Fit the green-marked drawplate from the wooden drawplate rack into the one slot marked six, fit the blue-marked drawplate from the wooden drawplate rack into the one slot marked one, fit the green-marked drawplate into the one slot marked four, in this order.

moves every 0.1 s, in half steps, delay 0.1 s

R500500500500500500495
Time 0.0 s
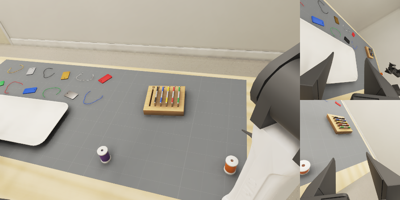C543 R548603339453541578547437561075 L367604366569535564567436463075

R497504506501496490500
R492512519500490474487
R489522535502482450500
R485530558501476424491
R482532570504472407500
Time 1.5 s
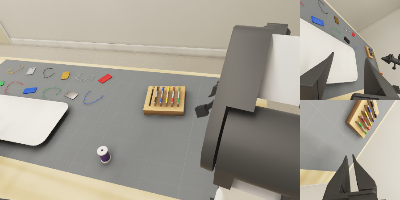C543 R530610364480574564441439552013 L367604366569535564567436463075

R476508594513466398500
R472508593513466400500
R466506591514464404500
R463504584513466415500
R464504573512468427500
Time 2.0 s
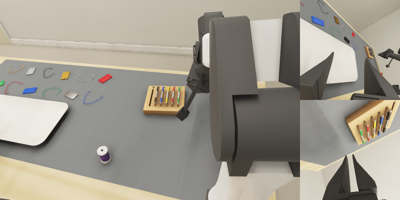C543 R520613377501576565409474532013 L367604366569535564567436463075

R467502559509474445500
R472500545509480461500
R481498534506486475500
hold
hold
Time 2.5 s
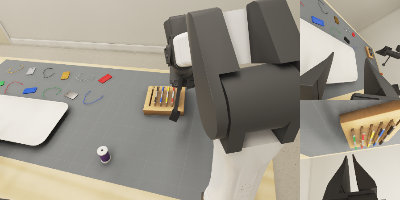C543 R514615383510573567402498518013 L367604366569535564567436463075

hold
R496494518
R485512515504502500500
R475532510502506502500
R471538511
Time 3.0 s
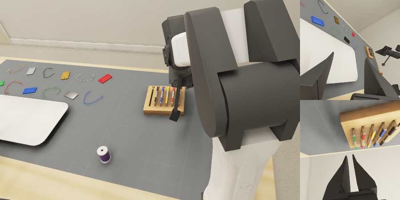C543 R514616384511573568401500517013 L367604366569535564567436463075

R471538509
R480532504
R490526501
hold
hold
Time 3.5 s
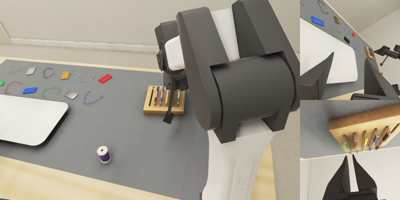C543 R510619385511572568402498518013 L367604366569535564567436463075

R494526499498500502500
R490536497498500504500
R490546497498498504500
R490550497
R490548495
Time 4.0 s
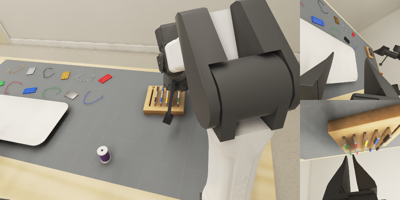C543 R510621385511572569402498519013 L367604366569535564567436463075

R492538495498498504500
R492528497
R492522497498500502500
R492518499498500502500
R494518497498500502487
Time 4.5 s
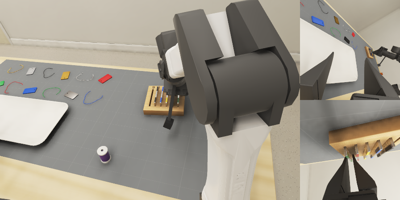C543 R509624385511572568402497518013 L367604366569535564567436463075

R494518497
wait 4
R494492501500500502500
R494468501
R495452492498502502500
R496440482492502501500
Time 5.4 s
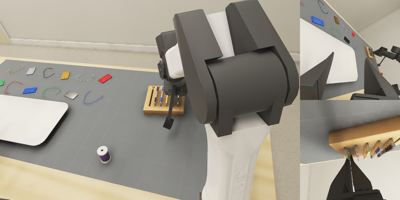C543 R510624385511572568402497518003 L367604366569535564567436463075

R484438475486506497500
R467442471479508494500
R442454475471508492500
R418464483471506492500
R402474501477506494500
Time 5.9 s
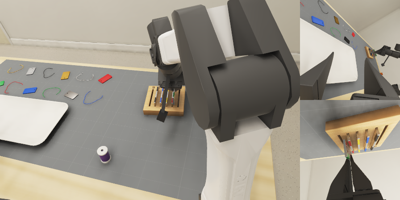C543 R505616383512576563402500519003 L367604366569535564567436463075

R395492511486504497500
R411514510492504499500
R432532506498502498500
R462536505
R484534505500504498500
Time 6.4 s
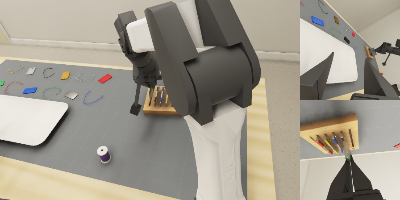C543 R488615385511580558402501517003 L367604366569535564567436463075

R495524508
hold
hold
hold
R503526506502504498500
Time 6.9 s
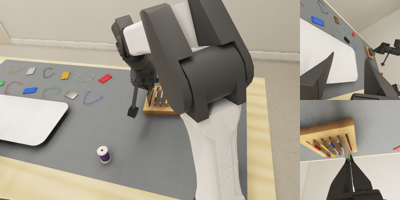C543 R487617385512580559402501518003 L367604366569535564567436463075

R507536505504504496500
R505542506
R503544506502504498500
R494540505500500502500
R486530505501498506500
R484526503
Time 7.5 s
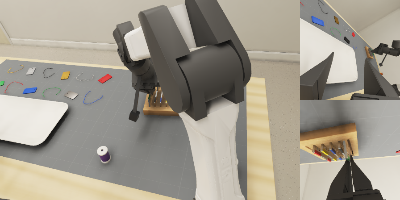C543 R488620385513580559402502518003 L367604366569535564567436463075

R484528499497496508500
R484530495
R484528499
R486512525505500510500
R487494553515504513500
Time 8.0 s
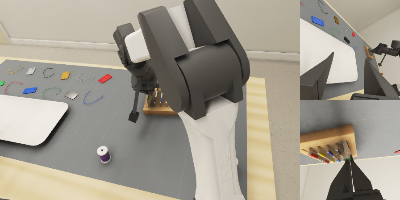C543 R487622386511580559402500518003 L367604366569535564567436463075

R491490557527504510500
R490488549537504507500
R492502529534502503500
R494518503526500500500
R495510494
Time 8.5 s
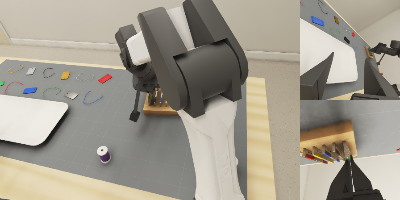C543 R487622389511577563402499519003 L367604366569535564567436463075

R496502496
hold
R496502496504498500500
R498502496502498500510
R498502498502500500509
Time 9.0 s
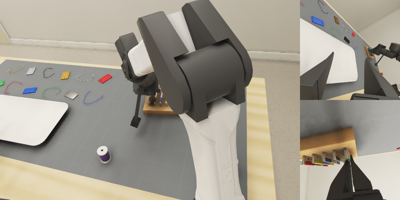C543 R487624389512571569402498519003 L367604366569535564567436463075

R498502498500500500500
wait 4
R498480500
R498458500
R504444498500498502500
R514432495498494502500
R530436495502494504500
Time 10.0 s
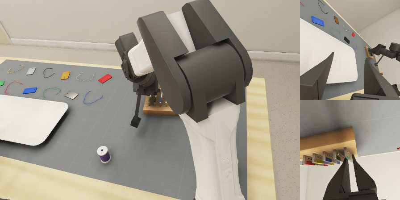C543 R488624388512572568402498520012 L367604366569535564567436463075

R544450494505494506500
R554470493
R553494487502500502500
R539508483
hold
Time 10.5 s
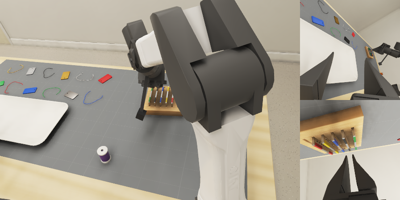C543 R494617388511571570402496520012 L367604366569535564567436463075

hold
R502488502
R502490504
R504508504502498500500
R504530504498500498500
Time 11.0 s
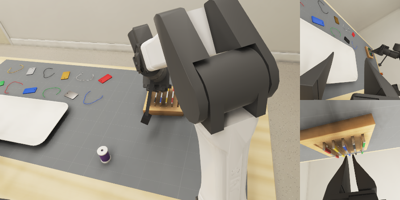C543 R496619386511572568402497519012 L367604366569535564567436463075

R506538503
R507546505498500500500
R510550501496500498500
R512548495
R513544493
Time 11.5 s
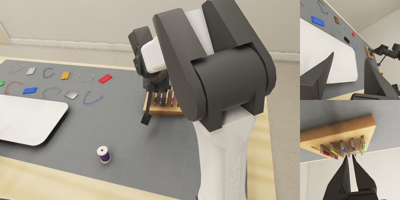C543 R496621387511572569402496519012 L367604366569535564567436463075

R513544489492500497488
hold
hold
hold
hold
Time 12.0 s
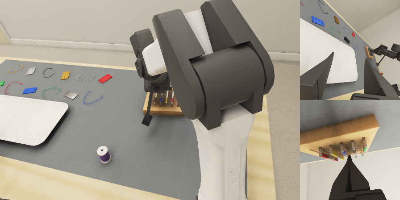C543 R496622388511571570402496519000 L367604366569535564567436463075

hold
hold
R503516494496500498513
R500504500500500500500
R498502502
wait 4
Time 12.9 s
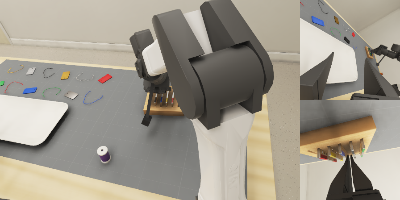C543 R495622388510570570402495519008 L367604366569535564567436463075

hold
hold
hold
hold
hold
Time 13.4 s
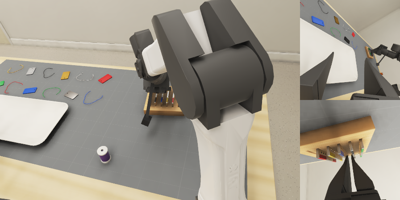C543 R495622388510570570402495519008 L367604366569535564567436463075

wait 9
R504484502500502498500
R504466502
R512456497496504496500
R519452492493504495500
R517458492
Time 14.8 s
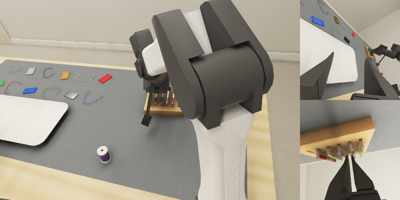C543 R495622388510571570402495519008 L367604366569535564567436463075

R514466497502500498500
R512470499
hold
hold
R504468502504500500500
R502464500502500500500
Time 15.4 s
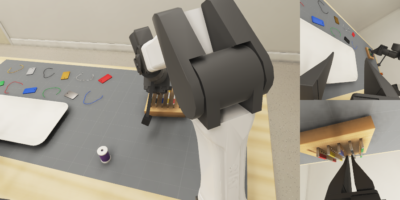C543 R496622386511574566402497519008 L367604366569535564567436463075

R506456497500500498500
R511450493
R513454493
R514462495506500501500
R512464501508500501500
hold
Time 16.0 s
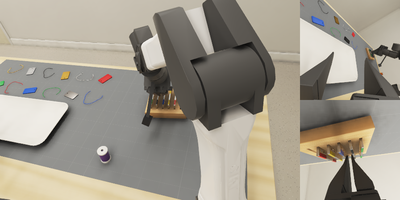C543 R497622384511576564402499519008 L367604366569535564567436463075

hold
R509466509
hold
R507464505508500499500
R506464501502500498500
R511464493
R519466484500500498500
R517464486502500500500
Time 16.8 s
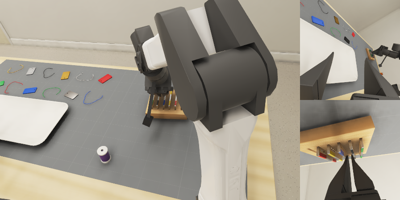C543 R497622384511577563402498519008 L367604366569535564567436463075

R515464493508500501500
R512466501510500503500
hold
hold
hold
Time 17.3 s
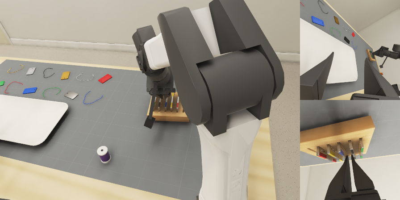C543 R498621381511579561402499519008 L367604366569535564567436463075

R503466508508500501500
R504464502502500500500
R507466491
R513466483500498500500
R515466485504500502500
R515466493508500503500
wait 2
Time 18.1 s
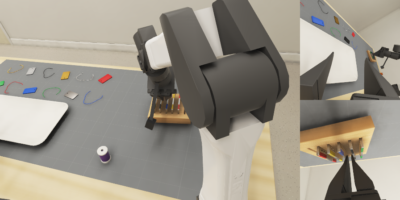C543 R499621378510580559402499519008 L367604366569535564567436463075

hold
R505466516514500503500
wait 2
R505466510508500501500
R504466502502500500500
R507466491
R513466483502498502500
R515466487504500502500
R515466493508500503500
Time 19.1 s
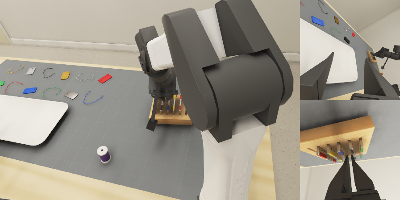C543 R500621377510581558402499519008 L367604366569535564567436463075

R514468503512500503500
hold
hold
hold
R499482514520500500500
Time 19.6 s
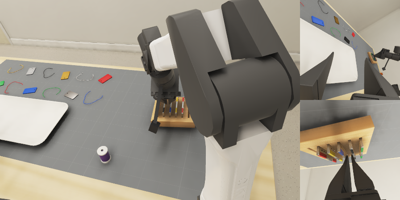C543 R501621374510582556402499518008 L367604366569535564567436463075

R495494514526500498500
R487498529530500495500
R480500548528502494500
R477504562520504494500
R472506571512504495500
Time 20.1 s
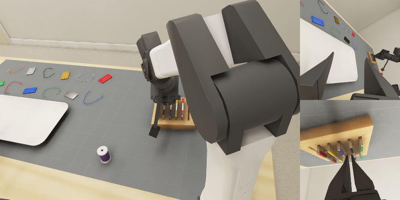C543 R500622374510579561402499518008 L367604366569535564567436463075

R467506579
R463504586
R466504575
R473504561
R480504546
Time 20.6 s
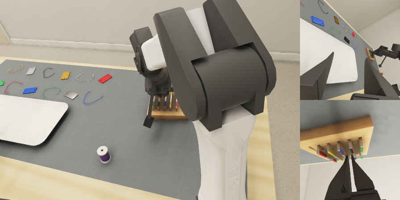C543 R496623384512577562402501518008 L367604366569535564567436463075

hold
R488504523504502502500
hold
hold
R493502511502502502492
R496500502502500500500
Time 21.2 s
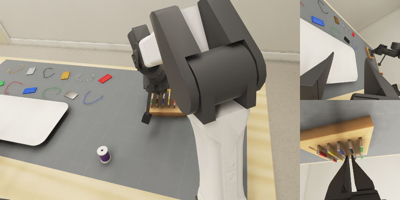C543 R496623386513577563402501518008 L367604366569535564567436463075

R498500500
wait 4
R496478502
R497458506506500501500
R499450508512496505500
R501446510521494508514
R507446507525494508500
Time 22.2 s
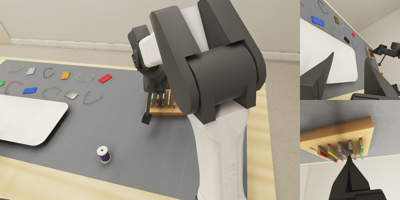C543 R496623386513577562402502518000 L367604366569535564567436463075

R510460499523492508500
R513486493514494505500
R517504488506496501500
R513508493502498502500
hold
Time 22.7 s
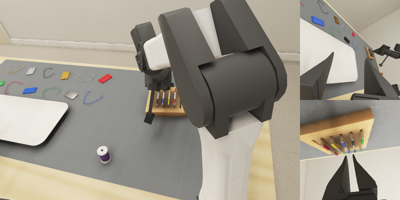C543 R497618385510572568401498516014 L367604366569535564567436463075

hold
hold
R502512502502500502500
R502530502500500500500
R502540502
R504546504500500500500
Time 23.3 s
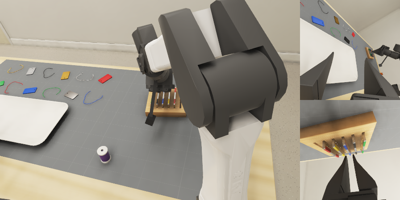C543 R498619385509572568401497516014 L367604366569535564567436463075

R504546502498500500500
R506544497
hold
R506524499498500500500
hold
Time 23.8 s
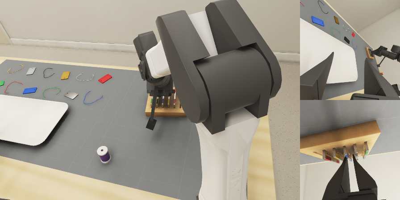C543 R498624385509573568401497516014 L367604366569535564567436463075

R504518500498500500486
hold
hold
hold
hold
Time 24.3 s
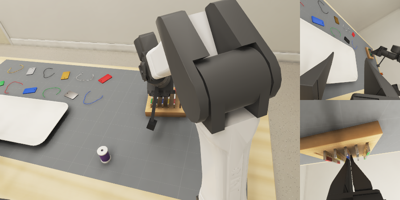C543 R498624385509572569401497516003 L367604366569535564567436463075

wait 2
R500492502500500500500
R498468502
R499454490496498498500
R504440478488496497500
R521426470482494498500
